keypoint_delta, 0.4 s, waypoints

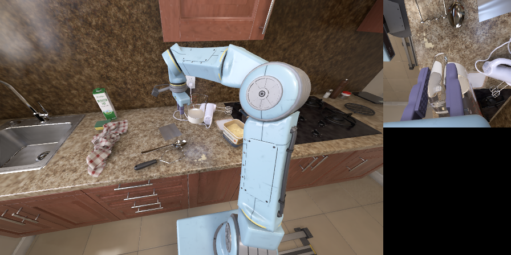R -52 309 482, 0 100 1, -39 -1 92, 22. Base. Head -9 41. Camera 1504, 0 66 75, 100 0 0

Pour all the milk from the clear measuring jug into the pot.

R500499500493500520510500480 B500383501 E499500
